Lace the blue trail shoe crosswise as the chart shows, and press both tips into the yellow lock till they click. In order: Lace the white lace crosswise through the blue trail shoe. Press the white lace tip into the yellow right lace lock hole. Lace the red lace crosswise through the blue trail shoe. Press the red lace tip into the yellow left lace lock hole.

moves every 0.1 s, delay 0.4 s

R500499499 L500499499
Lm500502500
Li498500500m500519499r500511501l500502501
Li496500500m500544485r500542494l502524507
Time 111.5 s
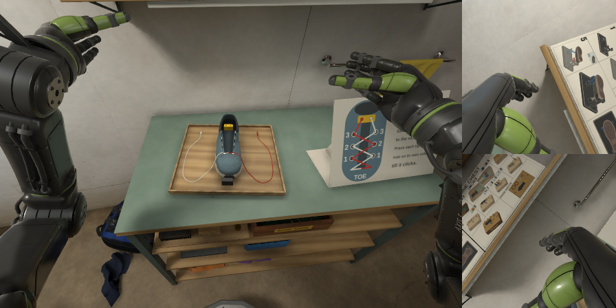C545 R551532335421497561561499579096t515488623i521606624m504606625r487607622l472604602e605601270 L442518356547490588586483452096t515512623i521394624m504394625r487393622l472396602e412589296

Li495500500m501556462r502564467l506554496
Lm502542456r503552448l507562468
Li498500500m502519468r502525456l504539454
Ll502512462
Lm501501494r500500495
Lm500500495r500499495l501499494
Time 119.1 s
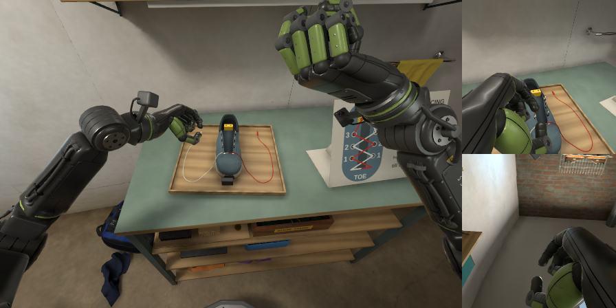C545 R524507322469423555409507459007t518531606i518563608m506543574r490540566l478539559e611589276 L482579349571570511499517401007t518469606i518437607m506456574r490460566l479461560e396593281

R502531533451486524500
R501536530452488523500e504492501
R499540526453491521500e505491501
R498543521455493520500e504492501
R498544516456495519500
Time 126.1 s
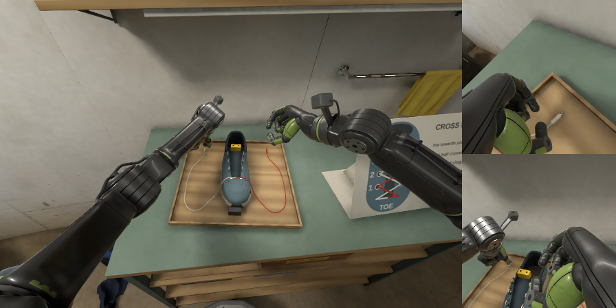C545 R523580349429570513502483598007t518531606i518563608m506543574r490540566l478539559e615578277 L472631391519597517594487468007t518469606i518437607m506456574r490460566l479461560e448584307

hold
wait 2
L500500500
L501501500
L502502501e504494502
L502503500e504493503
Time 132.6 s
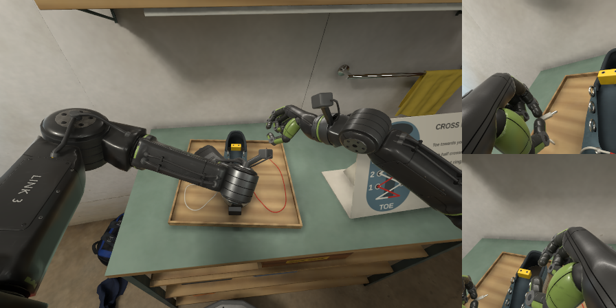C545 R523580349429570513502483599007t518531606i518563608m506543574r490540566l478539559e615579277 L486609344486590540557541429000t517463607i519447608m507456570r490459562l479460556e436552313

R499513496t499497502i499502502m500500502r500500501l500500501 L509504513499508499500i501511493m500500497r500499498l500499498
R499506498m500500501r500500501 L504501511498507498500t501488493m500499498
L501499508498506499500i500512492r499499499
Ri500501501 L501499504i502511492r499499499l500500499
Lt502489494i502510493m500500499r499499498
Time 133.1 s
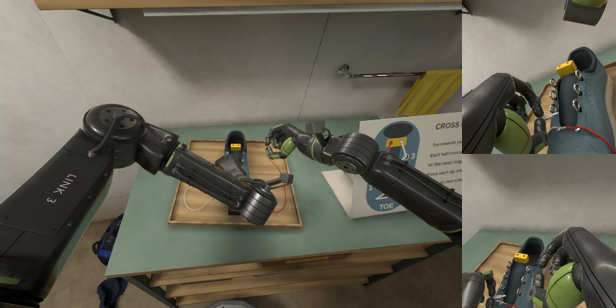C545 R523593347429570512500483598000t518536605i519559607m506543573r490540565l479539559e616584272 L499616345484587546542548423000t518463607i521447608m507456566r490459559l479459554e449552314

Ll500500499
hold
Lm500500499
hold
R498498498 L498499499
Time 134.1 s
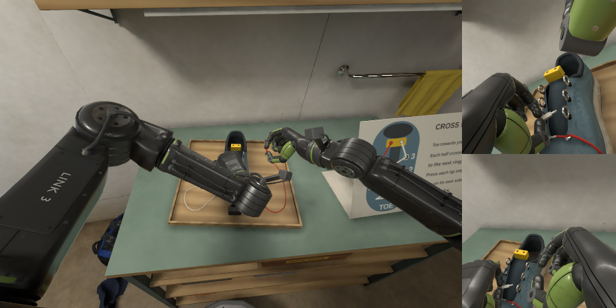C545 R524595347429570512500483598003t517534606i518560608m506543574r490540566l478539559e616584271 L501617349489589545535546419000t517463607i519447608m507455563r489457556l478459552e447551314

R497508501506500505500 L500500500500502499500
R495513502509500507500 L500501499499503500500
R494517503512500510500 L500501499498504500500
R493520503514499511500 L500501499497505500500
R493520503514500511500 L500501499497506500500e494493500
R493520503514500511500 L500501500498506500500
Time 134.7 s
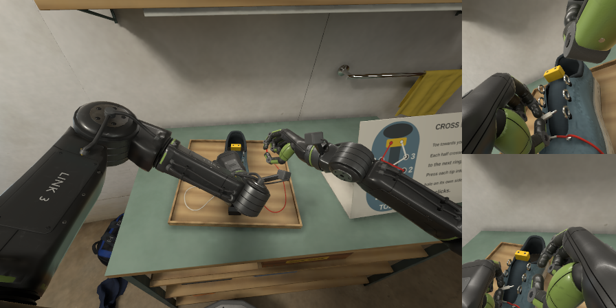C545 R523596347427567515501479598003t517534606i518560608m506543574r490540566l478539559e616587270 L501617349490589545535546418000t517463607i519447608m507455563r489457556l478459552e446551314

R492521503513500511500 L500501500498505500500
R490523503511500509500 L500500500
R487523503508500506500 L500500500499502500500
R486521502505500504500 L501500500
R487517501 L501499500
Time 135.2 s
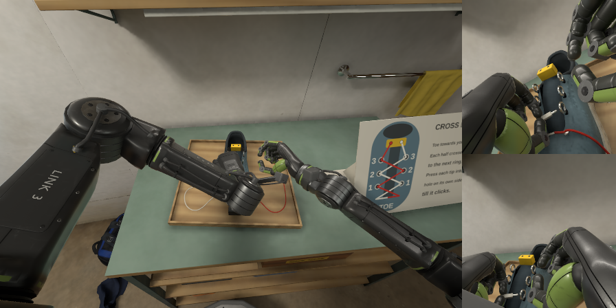C545 R519606350416546528506456590003t517534606i518560608m506543574r490540566l478539559e610603260 L501619349494591542527542413000t517463607i519447608m507455563r489457556l478459552e444549314

R492509500 L501499500
hold
hold
hold
hold
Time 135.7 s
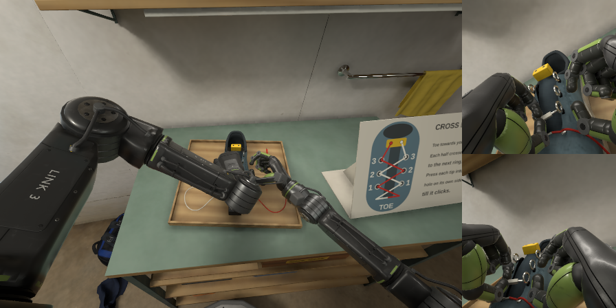C545 R513617352411532533511446584003t517534606i518560608m506543574r490540566l478539559e598614257 L502619350495591540523540412000t517463607i519447608m507455563r489457556l478459552e443549314

hold
L500498499500501500500
L500498500500502500500e495504500
L500498502499503500500e491504500
L501499502499505499500e489506500
L502499502499508499500
L502500501498510499500e482509498
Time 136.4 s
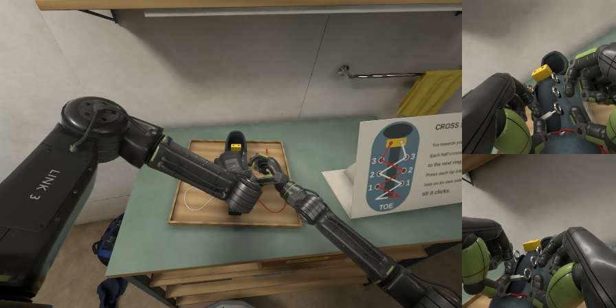C545 R513618352411532533511446584003t517534606i518560608m506543574r490540566l478539559e598614257 L503619350496591541522540411000t517463607i519447608m507455563r489457556l478459552e443549314

L502499502499511499500
L502500502499511500500t502488493i503511492l501500499
L503498502499511500500i502510493r500499499
L503499501499511499500t501489494
L503499501499510499500
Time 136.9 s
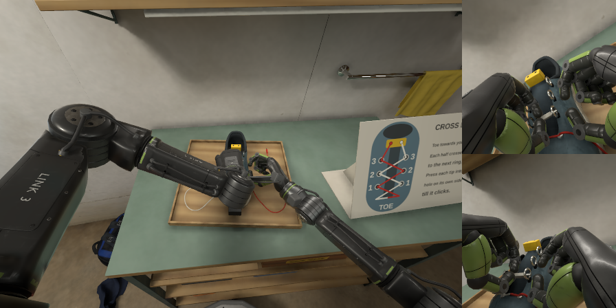C545 R513618352411532533511446584003t517534606i518560608m506543574r490540566l478539559e598614257 L504619351501592538513538408000t517463607i519447608m507455563r489457556l478459552e437552313

L499499498500498500500t502488493i502511492
Lt502487492i502512491
hold
hold
hold
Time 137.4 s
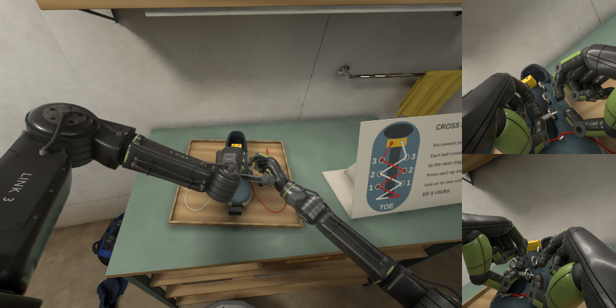C545 R513618352411532533511446584003t517534606i518560608m506543574r490540566l478539559e598614257 L506619353509593536495536407000t517463607i520447608m507455563r490457556l478459551e431551312

hold
L498499500t502489494i502510494
L496499500500501501500
L495499500i502510493
L495498500
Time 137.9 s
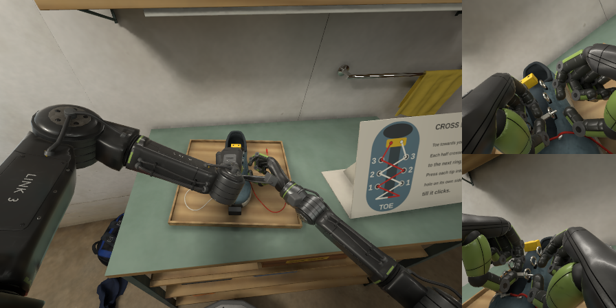C545 R513618352411532533511446584003t517534606i518560608m506543574r490540566l478539559e598614257 L505619352506593536499537407000t517463607i519447608m507455563r490457556l478459551e432552313

hold
L498499499
hold
L499499499499500501500
hold
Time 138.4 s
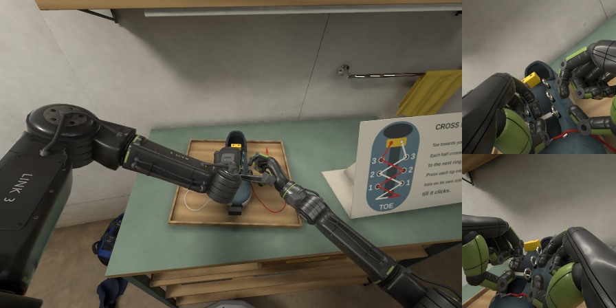C545 R513618352411532533511446584003t517534606i518560608m506543574r490540566l478539559e598614257 L504619353506593536498537407000t518463607i520447608m507455563r490457556l478459551e430551312

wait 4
L500499499
hold
hold
hold
L499499499502500498500
L499499499503500495500
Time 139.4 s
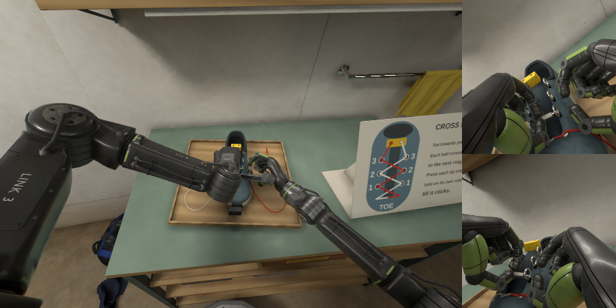C545 R513618352411532533511446584003t517534606i518560608m506543574r490540566l478539559e598614257 L504619352505593536498536407000t518463607i520447608m507455563r490457556l478459551e430551312

L500499499504501494500e496502499
L501499499504501495500
L502499499503501497500
L503499499501501498500
L504499500500503499500
L505500500500505500500
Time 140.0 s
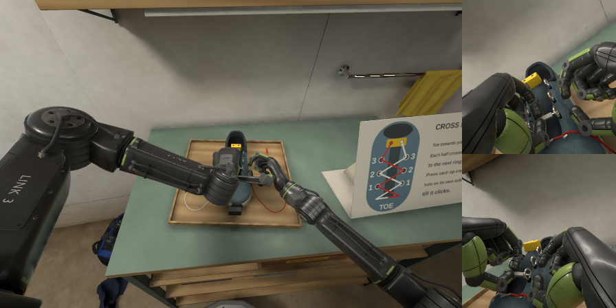C545 R513618352411532533511446584003t517534606i518560608m506543574r490540566l478539559e598614257 L504619352509592538500538408000t518463607i520447608m507455563r490457556l478459551e429552312

L504500500500505500500
L503499500499504500500
L502499500499503500500
hold
hold
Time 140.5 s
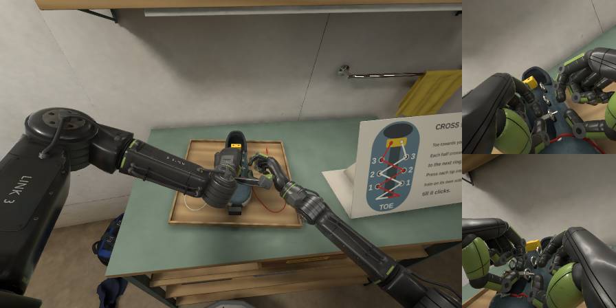C545 R513618352411532533511446584003t517534606i518560608m506543574r490540566l478539559e598614257 L506619353515590540498541409000t518463607i520447608m507455563r490457556l478459551e428553312

hold
R495500500500502500500
R491501501499504500500
R491502501499503500500
R493501501
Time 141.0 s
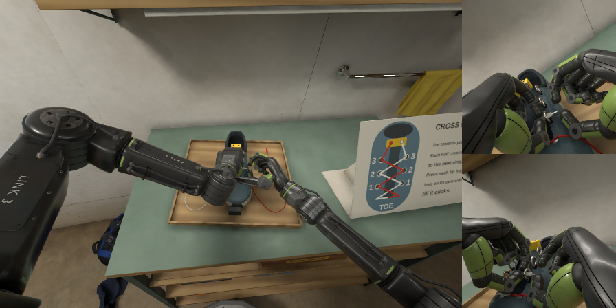C545 R513618352411532533511446584003t517534606i518560608m506543574r490540566l478539559e598614257 L508619353517591539492540409000t518463607i520447608m507455563r490457556l478459551e428552312

hold
Lt503489494
Rt501500501
Rt500505501i500495500
hold
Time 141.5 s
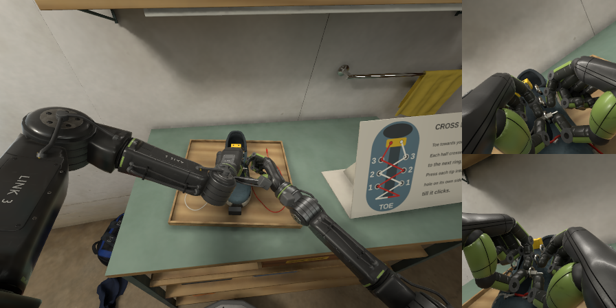C545 R510618353412533536514447584003t517534606i518560608m506543574r490540566l478539559e593618256 L508619353517591539492540409000t518463607i520447608m507455563r490457556l478459551e428552312

R496500500t500505500i500495500
Ri501495499
Rt500497499i501495499
Rt500500498i500498498
Rt500503497i501495497m500500498r500500498l501500499
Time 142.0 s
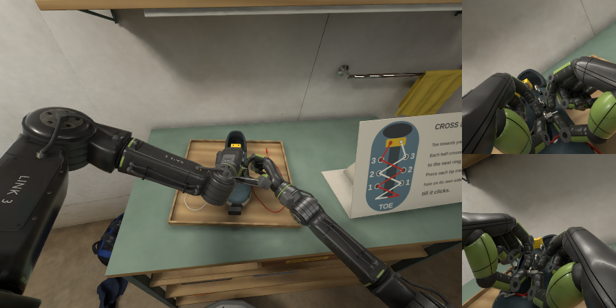C545 R510618353412533535514448584000t518537607i518556608m506543574r490540566l478539559e593618256 L507619353517591539492540409000t518463607i520447608m507455563r490457556l478459551e428552312

Rm500500497r500500497l501500498
hold
Rt500505498m500500497r500501498l500501498
Ri501495498r500501498l500501498
Rt500506497i501494497m500500498r500501498 Lt502491495i500507495
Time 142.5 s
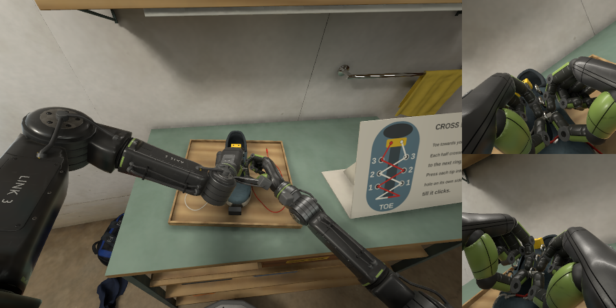C545 R510618353412533536514448584000t518536606i519553607m507543573r490540565l479539559e593618256 L508619353517591539492540409000t518463607i520447608m507455563r490457556l478459551e428552312

Rt500507497 Lt501497499i500503499
Ri501493496 Lt500501500i500499500
Rt501508496i501492495m500500499r500500499 Lt500503500i500497500
Rt501509495i501491495l500500499 Lt500506501i500495500
Lt500504500i500494500m500500501r500500501
Lt500500499i500495500m500501505r500501502l501502503
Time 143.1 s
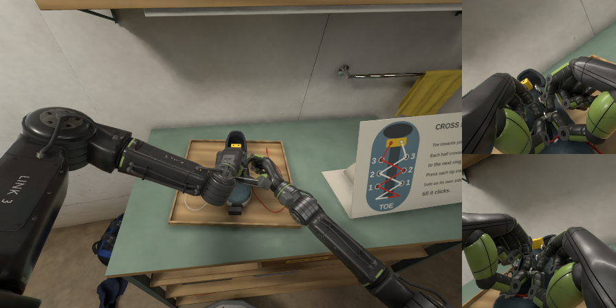C545 R510618353412533536515447584000t518537606i519553608m507543569r490541562l479540556e592618256 L508619353517591539492540409000t517464607i519447608m507455563r490457556l478459551e428552312

Rt501511494i502490494m500500499r500501499 Li499497500m500502507r500502506l500502505
Rt501512494i502489493 Li499499500m500501507r500501504l500501504
Lm500500506r500502506l500501506
Rt501513493i502488492l500500499 L499498499r500501505
L496494498r500502503
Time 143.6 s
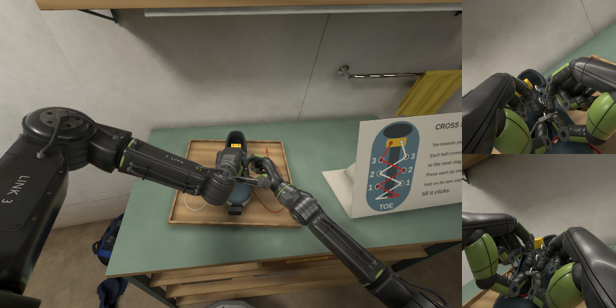C545 R510618353412533536515447584000t518537606i519553608m507544568r490541561l478540555e592618256 L508619353517591539492540409004t517468607i519441608m507456564r490457557l478459551e428552312

R499500499t501514492i502486491m500501499r499500499 L493489497m499500502r500500502
R504501499 L492480496500500499500
R509501500500500499500t502515491i503485490m500501499r500500499 L491472494500501498500e484482495
R511500500500500496500t502516490m500500499r500500499l501501499 L478474492498502494500r500500501e467483488
R511497499499500493500t502517490i503484489 L465481491496503489500e447490478
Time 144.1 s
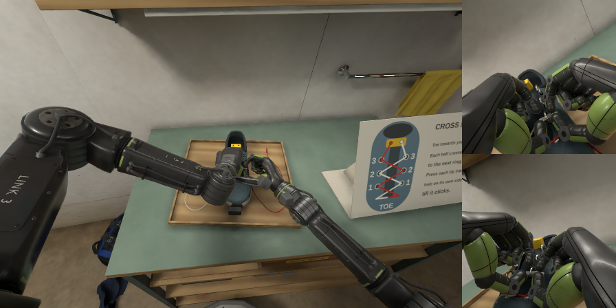C545 R509618353412533536515447584000t518537606i519553608m507543568r490542560l478540554e592618256 L507618353517591539492540409003t517466606i518440608m507457573r490460565l478461559e427552312

R509495499498500489500 L455486490494503485500e435499467
R508492499498500485500i503485489m500500498r500501498l500500499 L451489489494504483500e433503457
R510487499497500482500t502512493i502489493m500500497l500501498 L450490489494504483500e434505448
R511484498497500481500r500501498 L450492488494504483500e443505443
R511479498496501482500t502514491i503487491m500501498 L451491488494504483500e451506439
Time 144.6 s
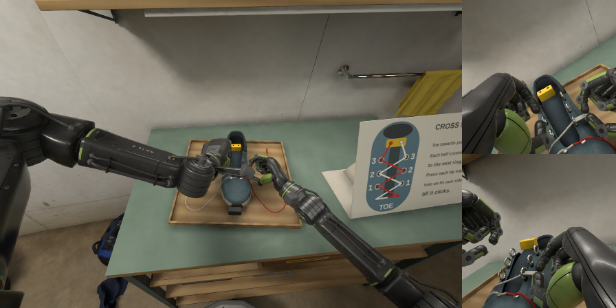C545 R513619353414536536513447584000t518537607i519553608m507544566r490542559l479541553e597615256 L500608350523590537493539408003t517466606i518440608m506457574r490460566l478461559e412545306

R511475497495501482500t502516489i503485489 L452491489494504484500e459506438
R511473497495501482500t503519488i504484488 L452492489494504484500e470502442
R511472497496502482500t503520486i504482486r500500499 L454493490494504484500
R510471497496502482500t504522484i505480484 L465493492495503487500
R510471496495502482500 L477494494497502491500
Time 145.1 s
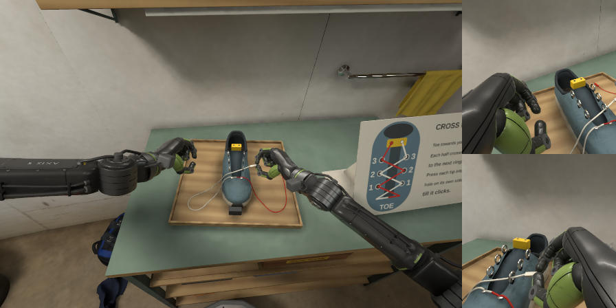C545 R520613353431564533496451587000t517537607i519552609m507545563r490543557l478542551e608603263 L473602344555580523498529404003t517466606i518440608m506457574r490460566l478461559e380547278

R511468495495502483500 L489496497
R511464494495503483500 L497499499500501499500
R510458492496504483500
R509452490497505484500
R508448489498506487500e488463528
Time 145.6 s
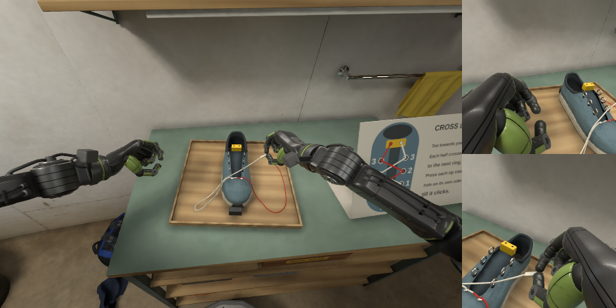C545 R527600352458586529485461591000t517537607i519552609m507545562r490543556l478542551e614587275 L453598339574566513499521402003t517466606i518440608m506457574r490460566l478461559e370547255

R506446488499507489500e488461526
R505446487500507491500
R505446487500507491500
R506446488500507491500e487448513
R506446488500507491500e492436504
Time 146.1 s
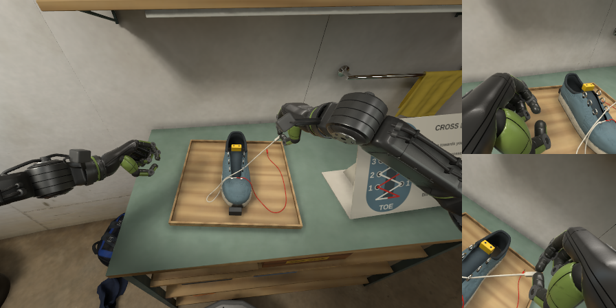C545 R533580348485595526483471594000t517537607i519552609m507545562r490543556l478542551e610571288 L451598339575565512498520402003t517466606i518440608m506457574r490460566l478461559e370546254

R505446487500507492500e491433497
R501447487500507492500t503519487i504484487r500501499e488434492 L501498498
R487453490500507491500t502514491i503487491m500500499l500500499e476435493
R471462493500506491500t502511493i502490494e462437495
R457476497499504492500e454445496
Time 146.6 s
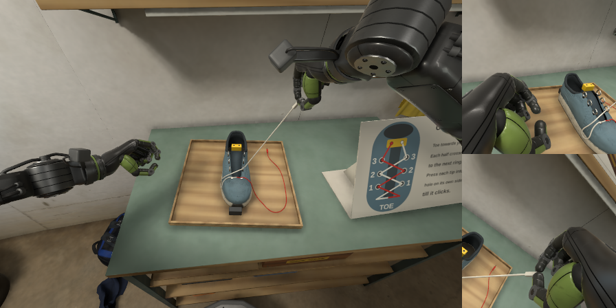C545 R537552342505596527490473596000t517537607i519552609m507545562r490543556l478542551e603544296 L452598339575565512498520402003t517466606i518440608m506457574r490460566l478461559e370546254

R449489501499503493500m500500501e449454495
R447497503499502495500e446461493
R448499504500501497500t502512492i502489492l500500501e445469491
R449501507500500500500t502515491i502487490r499500501e448484497
R451505510499498503500t502517490i503485489e453499505
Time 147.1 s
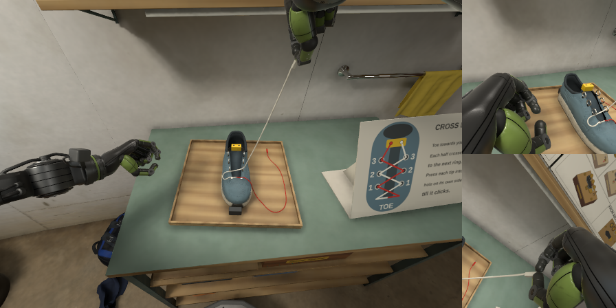C545 R527528338525594524498476597000t517537607i519552609m507545562r490544555l478542550e588511293 L452598339575565512498520402003t517466606i518440608m506457574r490460566l478461559e370546255

R453510515499496507500t503518488i504483487e462508511
R456514519499495510500t503520486i504482485
R459516522499494513500t504522484i505480483
R463518523500493516500
R466520524500493518500
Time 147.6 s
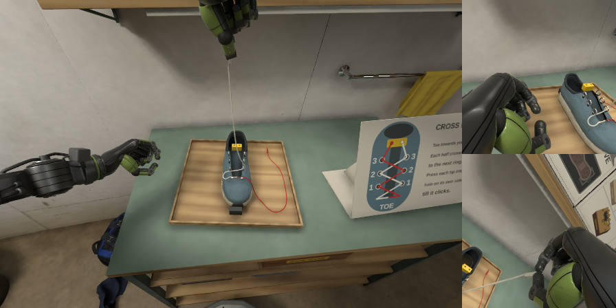C545 R499528341530593521499478598000t517537607i519552609m507545563r490543556l478542551e560498291 L452597339575565512498521402003t517466606i518440608m506457574r490460566l478461559e370545255

R469522524500492518500
R474524525500493519500
R478527524501494519500
R484531523502495519500
R489534522503495519500 L501499499
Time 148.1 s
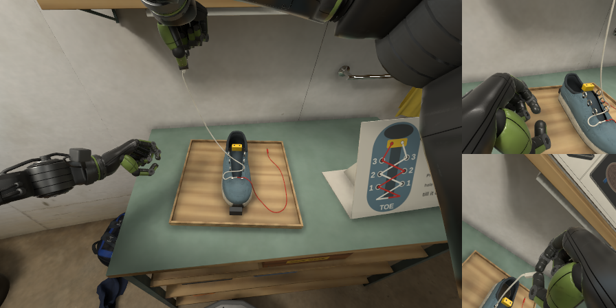C545 R475538353505598520494480598000t517537607i519552609m507545563r489543556l478542551e549508299 L452598339575565512498520402003t517466606i518440608m506457574r490460566l478461559e370546255

R494536521504496519500
R498538520504497519500
R501541518505497519500
R505542515505498519500
R510541509504498519500
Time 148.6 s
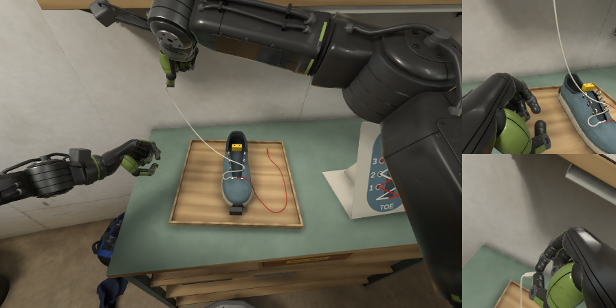C545 R462554366471594520490476597000t517537607i519552609m507545563r489543556l478542551e552525307 L452598339575565512498520402003t517466606i518440608m506457574r490460566l478461559e370546254

R515539501503498519500e527553498 L502498500
R522538489503499518500e534556491 L508496505502500499500
R528535479503500517500e537560484 L514493512503500498500
R530529475502500515500e537555478 L520492518505500498500
R529523475501500513500e532548475 L525489522507501498500
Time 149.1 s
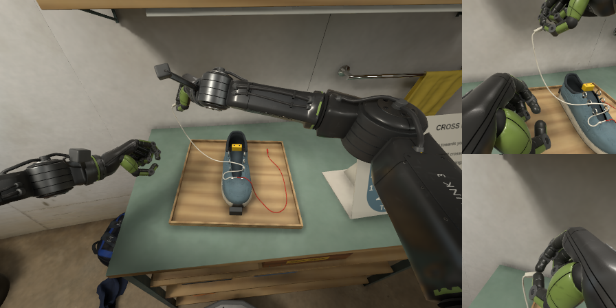C545 R461573374443578524495467594000t517537607i519552609m507545563r489543556l478542551e563550312 L452598339575565512498520402003t517466606i518440608m506457574r490460566l478461559e370546254

R525519477501500511500e526540474 L527489524507501498500
R520516481501500509500e520532477 L529488527508500497500
R514510487501500506500 L527493524507500497500
R507505493t503521485i504481485 L522502517504500498500
R502500498500500501500t503517489i504485489m500500499r500500499l501500499 L518507511
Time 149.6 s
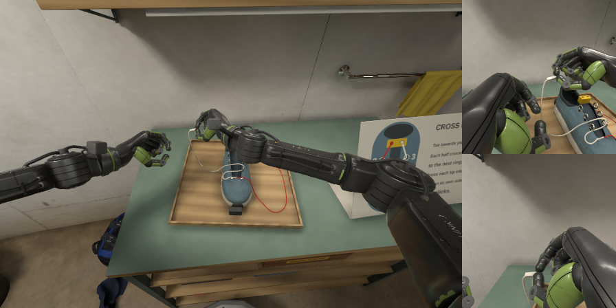C545 R474591365420554526505464593000t517537607i519552609m507545563r489543556l478542551e582578303 L460595346577562516498527404003t517466606i518440608m506457574r490460566l478461559e372552262

Rt502512492i503489492 L515511507501500500500
Rt502511493i502490493 L510509504
L505504501
Rm500500501
hold
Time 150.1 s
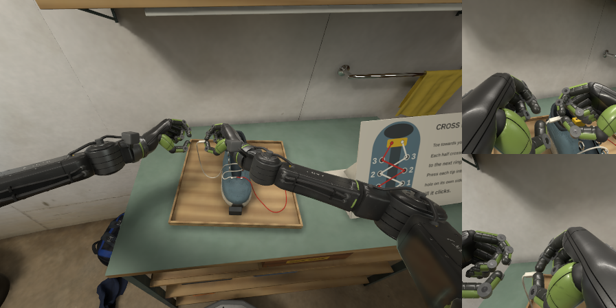C545 R480595359416547526509463593000t517537607i519552609m507545562r489543556l478542551e588588295 L473593358579557520498536407003t517466606i518440608m506457574r490460566l478461559e379563274

hold
hold
hold
R502499499 L502499499
R503499499
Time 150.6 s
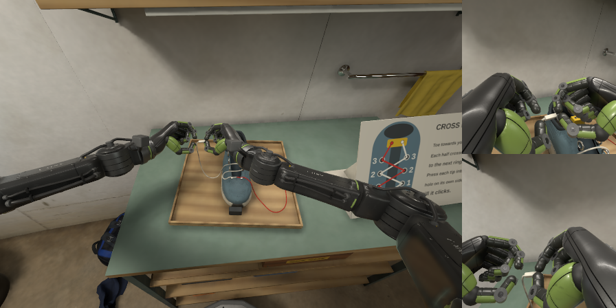C545 R480595359415547526509464593000t517537607i519552609m507545562r490543555l478542550e588588295 L475596359579557521498536407003t517466606i518440608m506457574r490460566l478461559e381566276

hold
hold
hold
L503499500500500498500
L505501501500499495500
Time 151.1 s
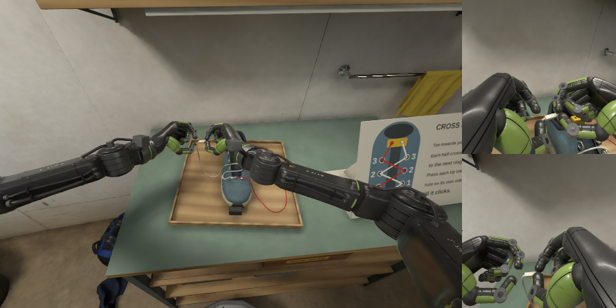C545 R480595360415547526509464593000t517537607i519552609m507545563r490543555l478542550e589588295 L475596359579557521498536407003t517466606i518440608m506457574r490460566l478461559e381566276

L506502501501499494500
L506502501501499494500
L506501501
L506500500500500499500
L505499499
